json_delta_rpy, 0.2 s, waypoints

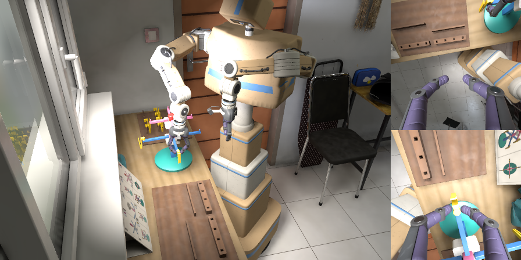R 405 -120 176, 7 -1 -100, 61 -79 5, 16, tips 0 -16 145, 0 17 146. L 356 120 349, 0 -1 -100, -72 -69 0, 27, tips 0 22 146, 0 -22 147. Base. Camera 1355 735 1177, -65 -51 -57, -62 79 -1

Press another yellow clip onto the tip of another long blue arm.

{"right": {"position": {"x": -0.8, "y": -0.5, "z": 7.6}, "rotation": {"roll": 0.1, "pitch": 0.0, "yaw": 0.0}, "grip": 0.25, "thumb": {"thumb_x": 0.0, "thumb_y": -8.0, "thumb_z": 1.0}, "index": {"index_x": 0.0, "index_y": 7.3, "index_z": 0.0}}, "left": {"position": {"x": 0.1, "y": 0.2, "z": 0.0}, "thumb": {"thumb_x": 0.0, "thumb_y": 0.4, "thumb_z": -0.3}, "index": {"index_x": 0.0, "index_y": 0.1, "index_z": 0.1}}}
